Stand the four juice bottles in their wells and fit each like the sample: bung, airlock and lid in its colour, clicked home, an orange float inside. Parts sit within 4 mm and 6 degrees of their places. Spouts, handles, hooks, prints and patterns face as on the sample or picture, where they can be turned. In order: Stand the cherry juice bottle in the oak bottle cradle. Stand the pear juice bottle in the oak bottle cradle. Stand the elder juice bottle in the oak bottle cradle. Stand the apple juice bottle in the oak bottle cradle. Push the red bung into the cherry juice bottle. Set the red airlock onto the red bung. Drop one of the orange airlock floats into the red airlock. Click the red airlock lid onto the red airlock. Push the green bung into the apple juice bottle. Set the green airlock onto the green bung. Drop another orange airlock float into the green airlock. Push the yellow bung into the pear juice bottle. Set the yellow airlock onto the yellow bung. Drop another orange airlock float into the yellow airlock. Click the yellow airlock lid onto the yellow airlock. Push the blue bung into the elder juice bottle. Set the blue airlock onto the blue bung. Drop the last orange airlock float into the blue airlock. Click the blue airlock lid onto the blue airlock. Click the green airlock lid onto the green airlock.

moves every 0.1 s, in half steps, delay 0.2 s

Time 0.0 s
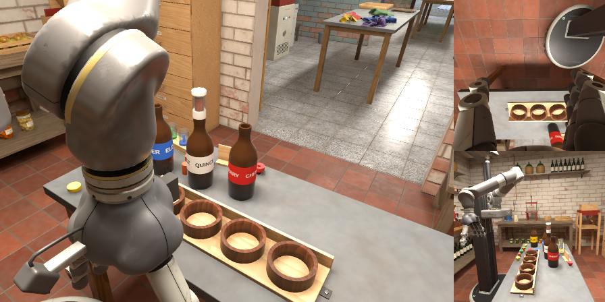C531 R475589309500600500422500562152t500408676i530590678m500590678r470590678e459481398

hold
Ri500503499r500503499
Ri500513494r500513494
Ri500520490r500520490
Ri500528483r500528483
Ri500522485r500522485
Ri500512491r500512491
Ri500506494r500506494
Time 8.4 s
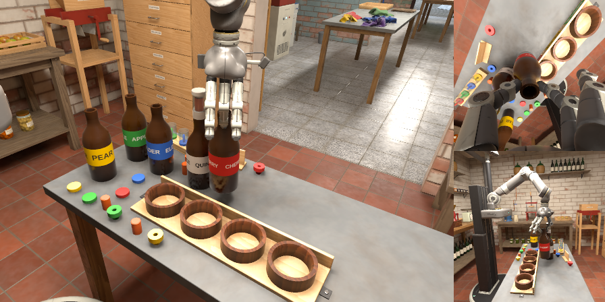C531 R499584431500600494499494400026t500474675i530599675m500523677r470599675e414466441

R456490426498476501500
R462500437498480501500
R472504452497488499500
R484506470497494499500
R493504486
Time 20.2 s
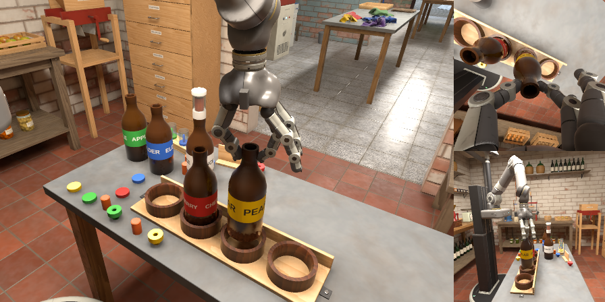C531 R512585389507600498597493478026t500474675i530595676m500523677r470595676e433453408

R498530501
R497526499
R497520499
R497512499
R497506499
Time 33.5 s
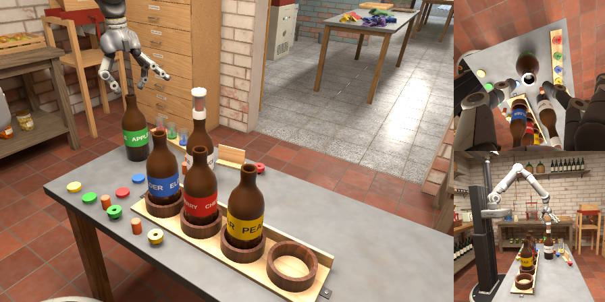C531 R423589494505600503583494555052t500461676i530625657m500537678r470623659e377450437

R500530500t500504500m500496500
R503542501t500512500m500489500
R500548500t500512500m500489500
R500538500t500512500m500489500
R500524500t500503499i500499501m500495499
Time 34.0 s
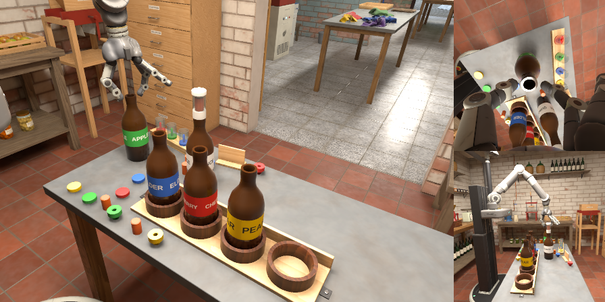C531 R423596494505600503583494555040t500467676i530625657m500531678r470624657e378453440

R500512500t500514495i500495504m500478492r500497502
Rt500526488i500493506m500462481r500494505
R502502499t500532485i500492506m500455475r500492506
Ri500492506m500457476r500492506
Rt500532486i500492506m500455476r500492506
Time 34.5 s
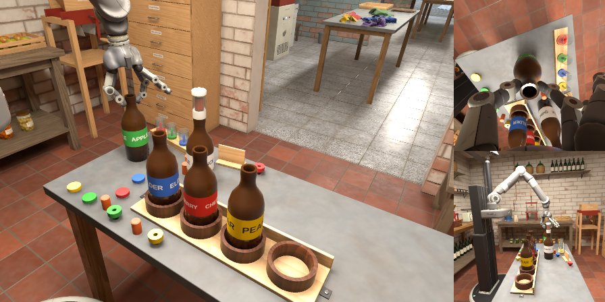C531 R423601494505600503583494555026t500474675i530620661m500523677r470620661e380456443

R503498501i500492505r500492505
R503486501i500492505r500492505
R503470501i500492505r500492505
R503444498i500492505m500454475r500492505
R505422489i500492505r500492505
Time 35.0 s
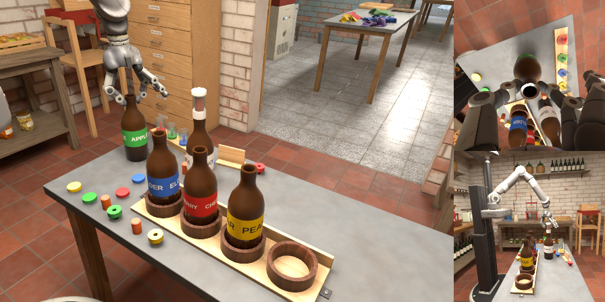C531 R423600494505600502583495555026t500474675i530608669m500524677r470608669e380456443

R510398479i500491504r500491504
R516392467
R523396455i500495502r500495502
R529404446
R536410439
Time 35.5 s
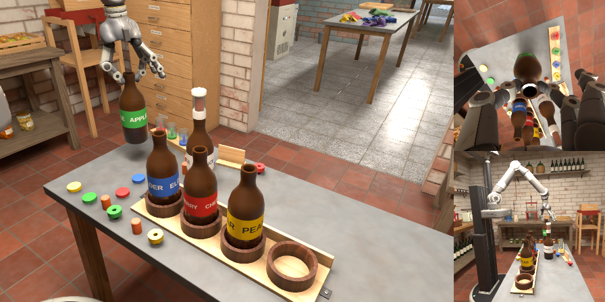C531 R426578488505600503583494555026t500474675i530595676m500523677r470596675e377444430

R542414437
R545418435
R549422433
R553428432
R557432432
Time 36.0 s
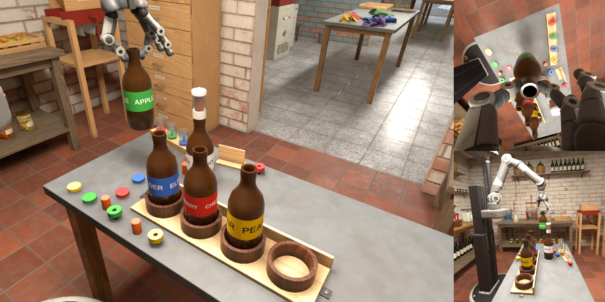C531 R437556471505600503583494555026t500474675i530594676m500523677r470595676e380432409

R562436431
R564438430500500500500
R566444430
R570446433
R573450433499498498500
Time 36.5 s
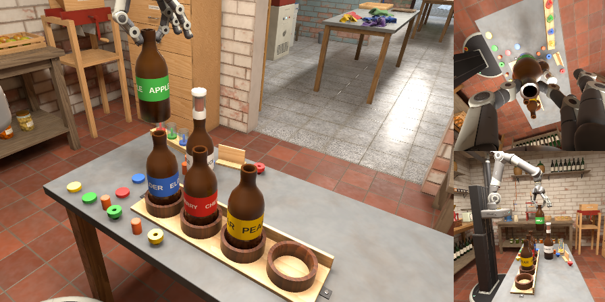C531 R453540452505600504583494555026t500474675i530594676m500523677r470595676e383427393

R574454435
R576458434e513504513
R579462434e519508524
R578466437e529510524
R581468435e536512524
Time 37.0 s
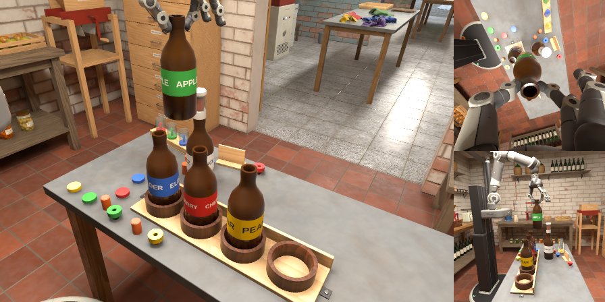C531 R474530434505600504583494556026t500474675i530594676m500523677r470595676e386426390

R584472435
R582478436501498497500
R582484436
R584486435
R583492434
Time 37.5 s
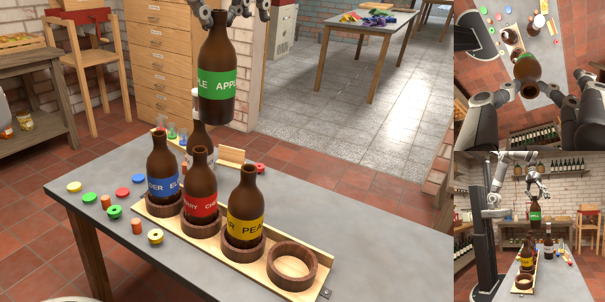C531 R497525416505600504582493557026t500474675i530594676m500523677r470595676e397430398

R582500432
R577510433
R575518432
R569530431
R562540431
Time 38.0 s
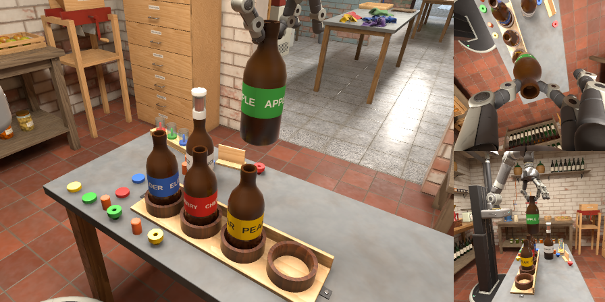C531 R520527398505600504582494557026t500474675i530594676m500523677r470595676e417439402

R551552433e562542492
R542564437e556542490
R530574445499500498500
R521580452
R513588462
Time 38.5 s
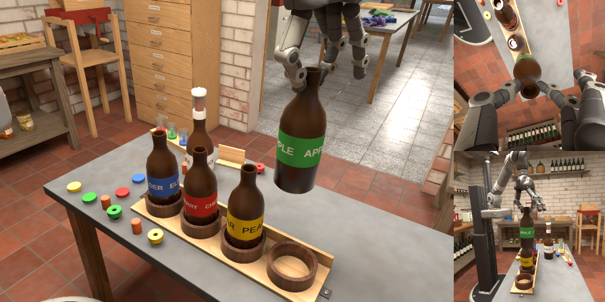C531 R536544380505600504582494557026t500474675i530594676m500524677r470595676e436452399

R507590471
R504588481
R501582487
R497568492e521528505
R496550498
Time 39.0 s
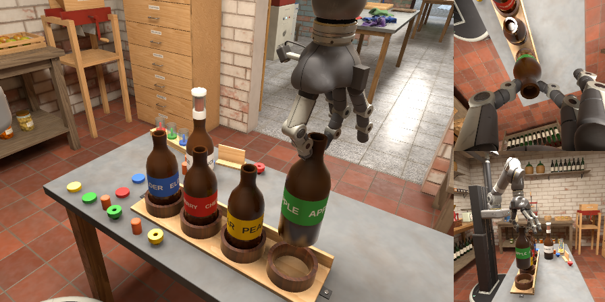C531 R539571371505600504582494557026t500474675i530594676m500524677r470595676e448463395

R497528502
R497510502
R497500499
hold
R497492499
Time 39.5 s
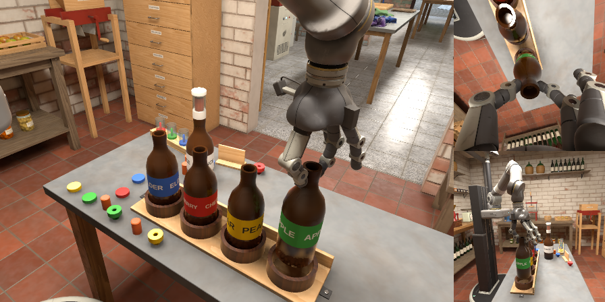C531 R539583370505600504582493557026t500474675i530594676m500524677r470595676e452469396

hold
hold
hold
hold
R496488501
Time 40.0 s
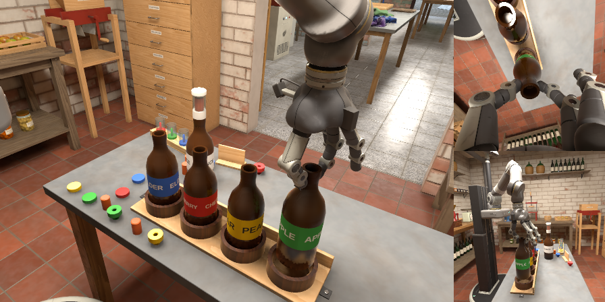C531 R539584370506600504582493557026t500474675i530594676m500524677r470595676e452469396

hold
hold
hold
R498500501
R498512501
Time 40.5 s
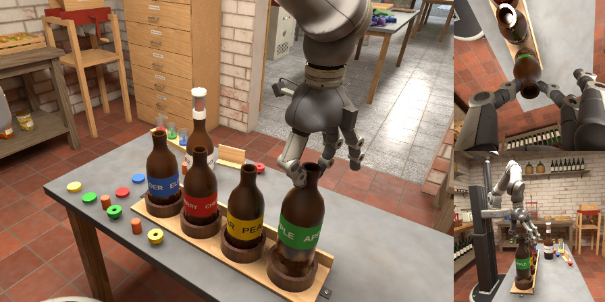C531 R539584370506600504582493557026t500474675i530594676m500524677r470595676e452469396

R497524499
R499528498
R499528498
R499526498
R497522499
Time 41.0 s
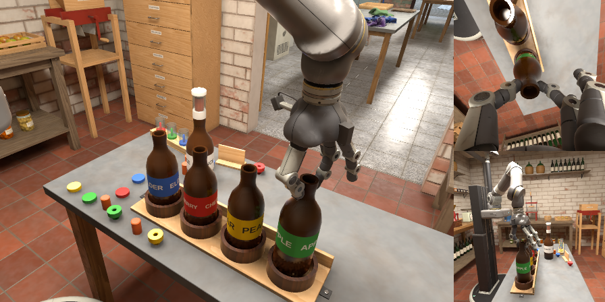C531 R539591370505600504582493557026t500474675i530594676m500524677r470595676e454472396

R498512501
R497506499
R497504499
hold
hold
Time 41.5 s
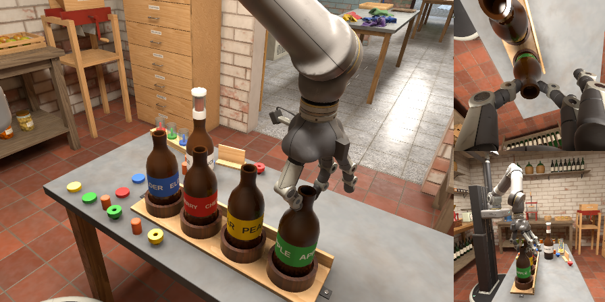C531 R539598370506600504582493557026t500474675i530594676m500524677r470595676e457475396

hold
R499504498t500516494m500474489
R499502498t500499500m500499500
R499500498t500498500m500501500
Rt500497500m500502500
Rt500497500m500502500
R500498500t500499500m500499500
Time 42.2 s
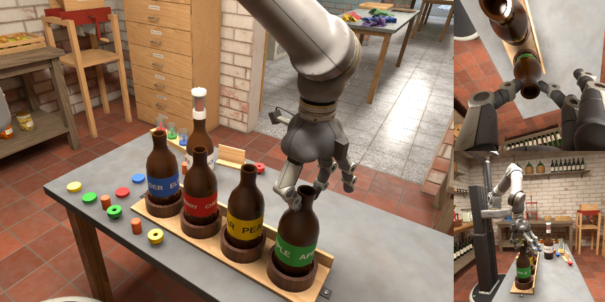C531 R539598370506600504582493557030t500473675i530594676m500526678r470595676e456475396

R500484500t500491500i500511494m500508500r500511494
R498468501t500490501i500520489m500512500r500517491
R498454504i500520489m500511500r500517490e486480507
R499452513i500515490m500505500r500515490e483478511
R498464536i500512491r500513491e482482520
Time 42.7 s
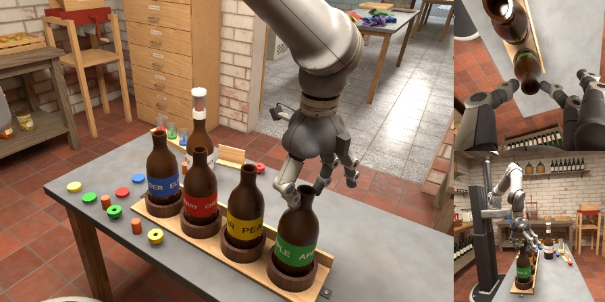C531 R539594370506600504582493557044t500466675i530603672m500533678r470603672e455474396

R495482557i500509493m500499500r500510493e483492531
R494502584500502500500t500499500i500506495r500507494
R493520599i500503498
R491534603499502503500r500502498
R492542602499504503500r500505496
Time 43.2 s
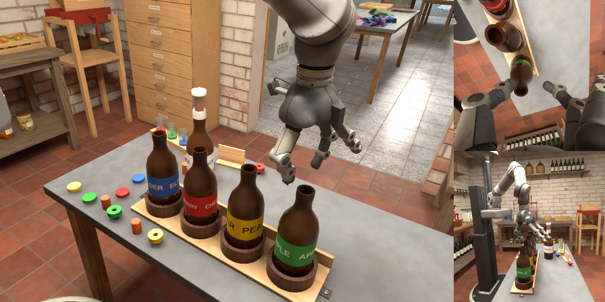C531 R538587382506600504582493556054t500461676i530624658m500538678r470623659e451470403

R493548599
R492550598r500503497
R491554593
R492558591
R493562589e494554548
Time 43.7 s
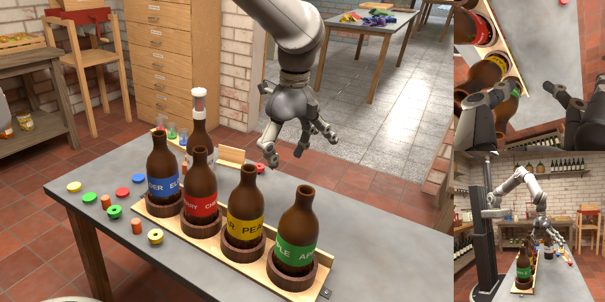C531 R536599410505600503584494555054t500461676i530624657m500538678r470625657e449478416

R492564588e493558546
R491564589
R492564588
R491562589
R491560589
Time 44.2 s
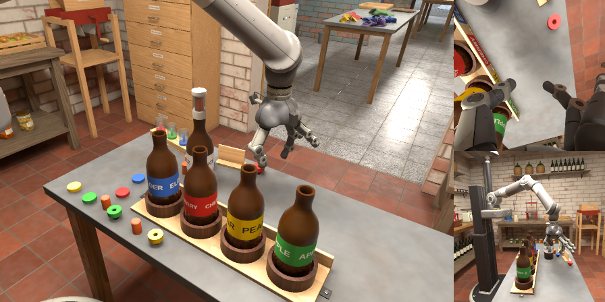C531 R534614433504600503584495555054t500461676i530624657m500538678r470625657e448494429

R490558592
R492556591
R492546581
R492536566
R496526544
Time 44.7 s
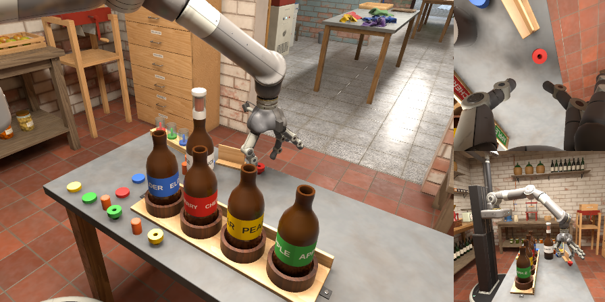C531 R531633460504600503584495555054t500461676i530624657m500538678r470625657e446514436

R498518526
R501508512
R501502504
hold
hold
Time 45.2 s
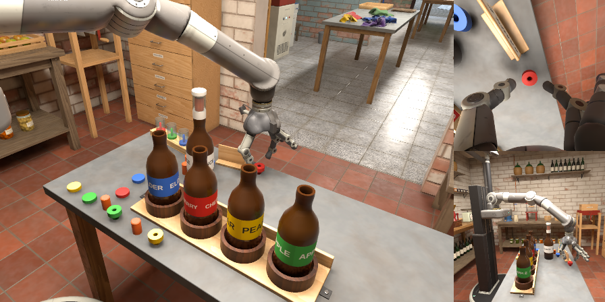C531 R530640472505600503584494555054t500461676i530624657m500538678r470625657e446524437

hold
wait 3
R502502499
hold
hold
hold
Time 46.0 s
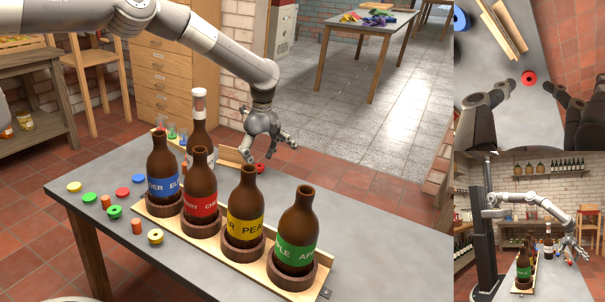C531 R530640472505600503584494555054t500461676i530624657m500538678r470625657e446525437

R500516500t500505500m500496500
R501532502t500512500m500488500
R500536500t500513500m500488500
R500526500t500507500m500493500
R500512500t500509497i500498502m500487496r500497503
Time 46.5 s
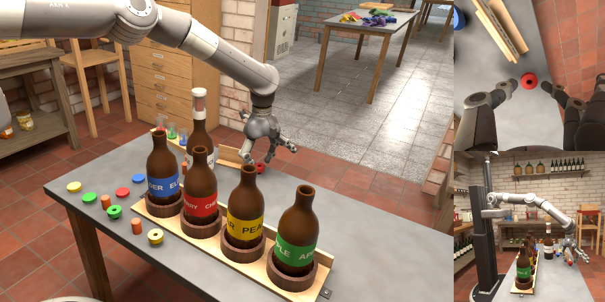C531 R530645472505600503584494555041t500467676i530624657m500531678r470625657e446528436

R499506498t500520492i500493506m500469487r500493506
Rt500531486m500454476r500493506
R500498500t500532485i500492506m500452474r500492506
R500486500i500492506r500492506
R501468497t500531486i500492506r500492506
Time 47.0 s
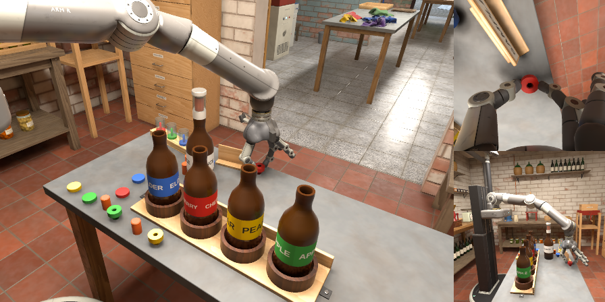C531 R530647472505600503584494555030t500473675i530619662m500526677r470619662e447531435

R493450483i500492505r500492505
R485436467i500492505r500492505e476414526
R474426452i500492505r500492505e470396523
R467420440i500492505r500492505e472384509
R462420437i500492504r500492504
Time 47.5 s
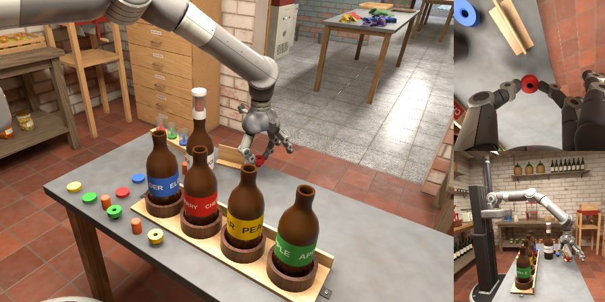C531 R528635467505600504583493555029t500474675i530607670m500526677r470607670e444518438

R459422433
R458422434
R456424436i500496501r500496501
R455426434
R454428432
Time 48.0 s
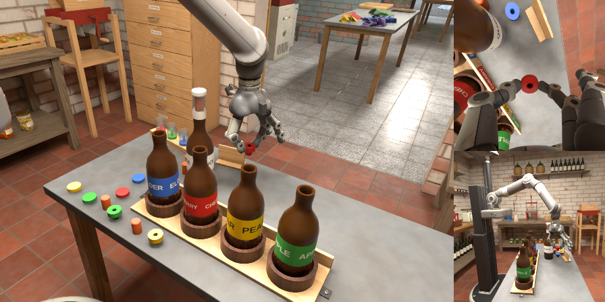C531 R517614449506600504583493555029t500474675i530597675m500526677r470597675e436487437

R453430431
R451432432e459428472
R450434430
R447438430
R445442426
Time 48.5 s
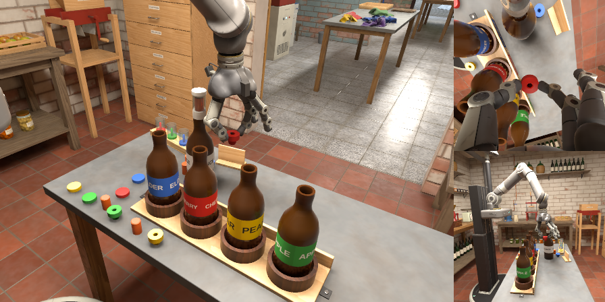C531 R503594431506600504583493555029t500474675i530594676m500526677r470594676e426463429

R446448425
R451460432
R458474442
R473488460
R484498477
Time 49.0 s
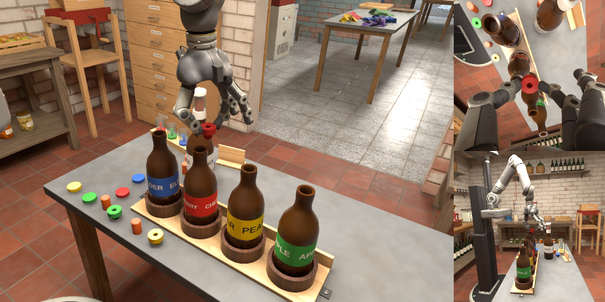C531 R488581412506600504583493555029t500474675i530594676m500526677r470594676e414445416

R495502489
R498500494
hold
hold
hold
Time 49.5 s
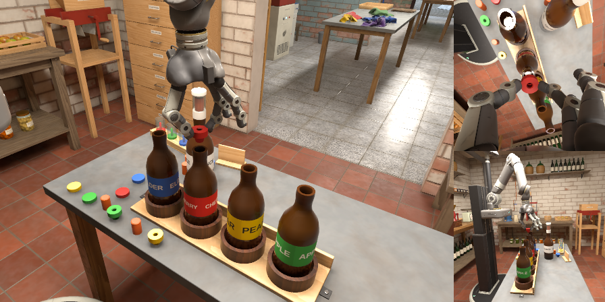C531 R485580407505600504584494555029t500474675i530594676m500526677r470594676e412441412

R502512499
R501524497
R501530497e515516514
R500530500e516516516
R500528500
R499526498
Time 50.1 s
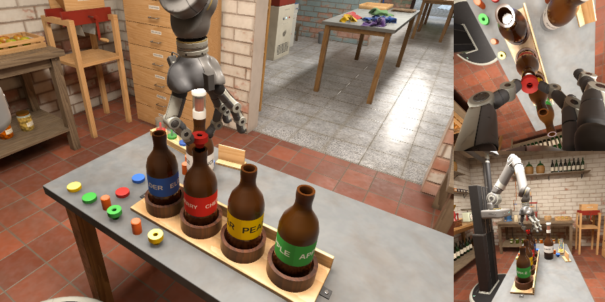C531 R485584406505600503584494555029t500474675i530594676m500526677r470594676e415444414

R499524498
R500524500
R500526500
R500530500498500501500
R500530500
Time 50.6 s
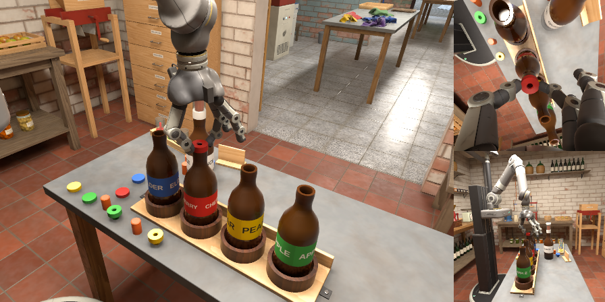C531 R485590406505600504584494555029t500474674i530594676m500527677r470594676e418446415

hold
hold
R500514500
R500506500t500523491m500462484
R502500499t500508498m500486497
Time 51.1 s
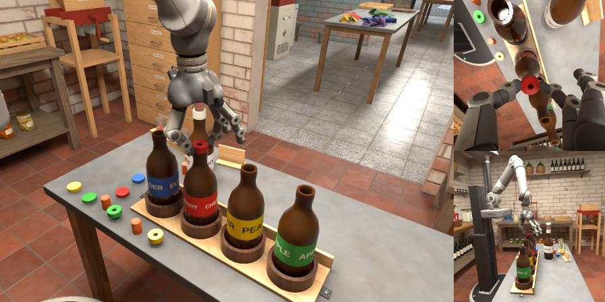C531 R485591406505600503584494555029t500474674i530594676m500527676r470594676e419447415

R501496497t500499500m500500501
R499500498t500499500m500502500
R499500498t500498499m500502499
R500488500t500497499m500503499
R501472502t500490500i500514493m500507500r500514493
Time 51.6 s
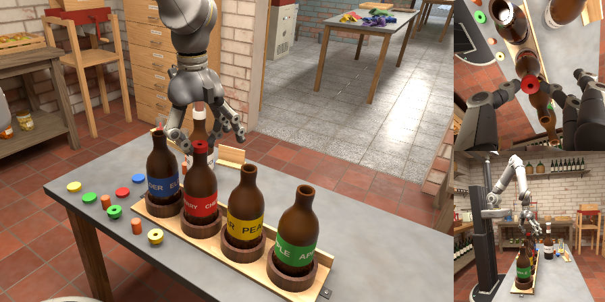C531 R485590406505600503584494555034t500472675i530594676m500530677r470594676e418446415

R499462506t500490501i500517491m500508501r500517491
R493458515t500492502i500521488m500505501r500521488
R485452535i500515490r500515490
R475450559500500500500i500512491r500512491
R468450577t500499500i500509493r500509493
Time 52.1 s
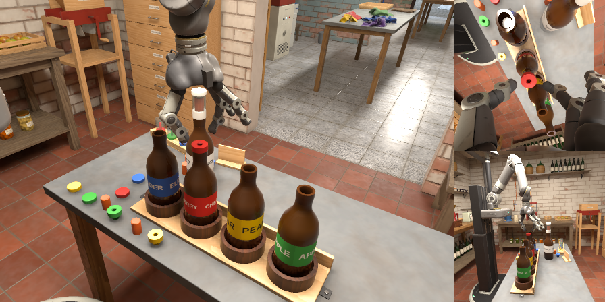C531 R484581409505600503584494554052t500462675i530613666m500537678r470613666e413443414

R463454588
R461462595e444492517
R459472596e450500522
R458482599e459504525
R460494600e467510530
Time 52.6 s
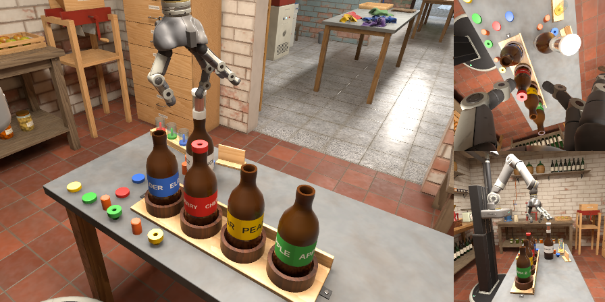C531 R475569432505600503584494554053t500461676i530625657m500537678r470625657e397437415

R461510599e473518538
R460526598
R462538596
R466548591
R468558585
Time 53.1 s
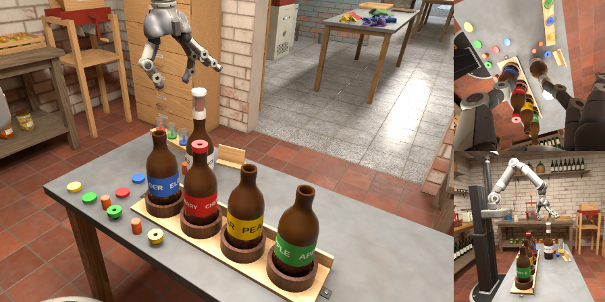C531 R463571459505600502584494554053t500461676i530624657m500537678r470625657e387442425

R469564582
R470568581
R472570580e492560556
R474572579e491564554
R473572577e495564549
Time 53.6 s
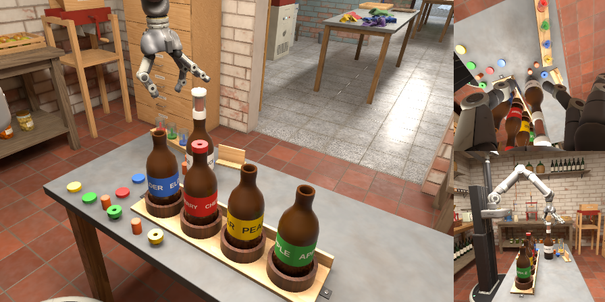C531 R455588483505600502584495554053t500461676i530624657m500537678r470625657e385455441

R474570579e494564545
R472568580e493568543
R472568582e492572542
R472566582e493574536
R472564582503498501500e494578533
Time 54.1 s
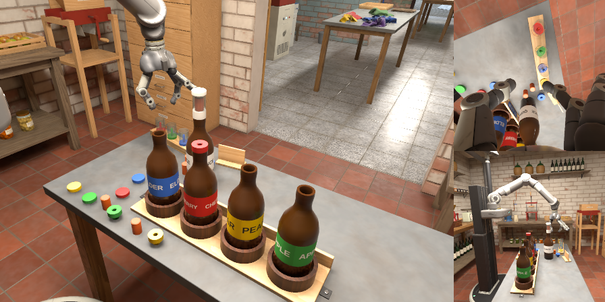C531 R447607505505600502584495554053t500461676i530624657m500537678r470625657e383474455

R473560581
R476552575
R480542562
R487528541
R494516523
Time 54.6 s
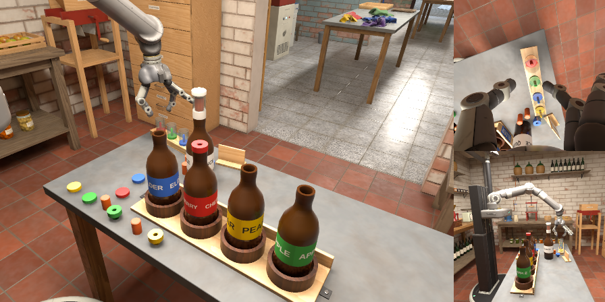C531 R439622525504600502583495555053t500461676i530624657m500537678r470625657e381496464

R500508510
R501502504502500499500
hold
R500500500
hold
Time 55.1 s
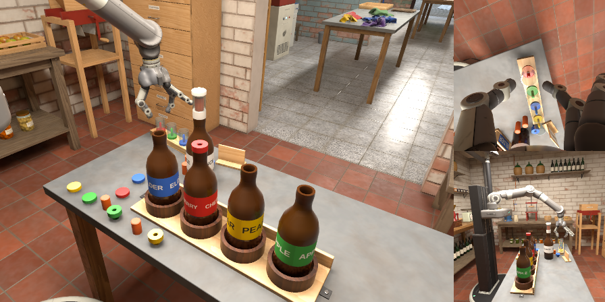C531 R437627532505600503583494555053t500461676i530624657m500537678r470625657e382503466

hold
R502512499
R502524499t500504500m500496500
R503534501t500512500m500489500
R501536502m500489500
R500530500t500511500m500489500
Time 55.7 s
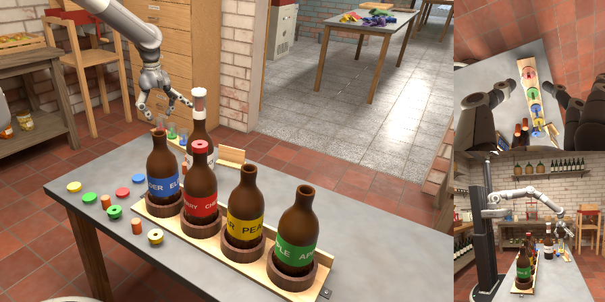C531 R437631531505600503583494555050t500462676i530624657m500535678r470625657e382505466

R500520500t500508498i500499501m500488497r500499501
Rt500518493i500496503m500471488r500496504
Rt500529487i500492506m500456477r500492506
Rt500531486i500492506m500454475r500491507
R500504500t500532486i500492506m500453475r500492506
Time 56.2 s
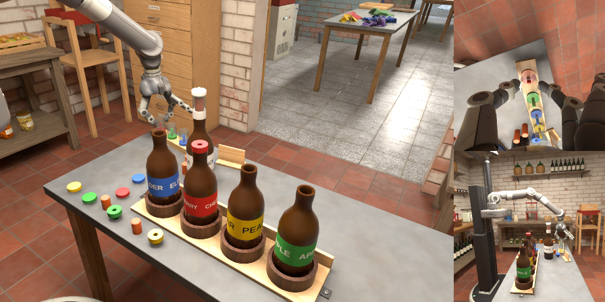C531 R437636532505600503583494555031t500472675i530622660m500526677r470622659e384510467

R500490500t500531487i500492506r500492506
R500476500i500492505r500492505
R501466497i500492505r500492505
R503460491i500492505r500492505
R510450476i500492505r500492505
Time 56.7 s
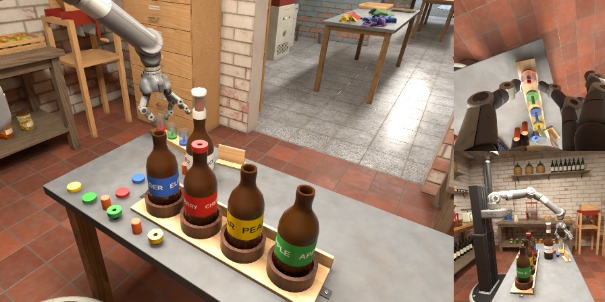C531 R437633532505600503583494555030t500473675i530609669m500526677r470609669e383508467

R516440460i500492505r500492504
R522430444e492426481
R524424433
R525422427r500496501
R529422425
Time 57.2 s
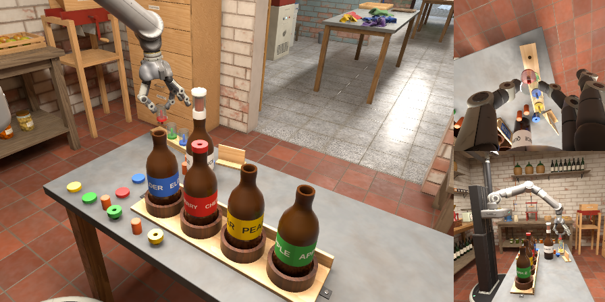C531 R442617521505600504583493555030t500473675i530599675m500526677r470598675e381492463

R530424424498502501500
R529426422
R530428419
R533430417
R535434416e503444454
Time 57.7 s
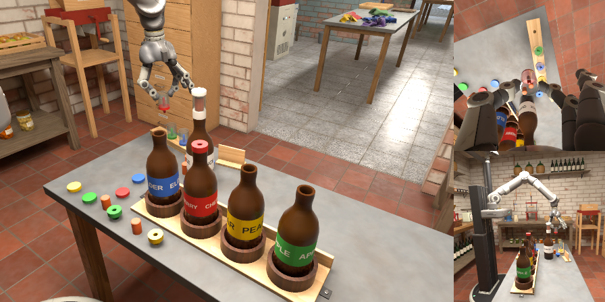C531 R449596500505600504584493554030t500473675i530598676m500526677r470594676e382468452

R533438414
R532442413
R536444410
R538448406
R537454405
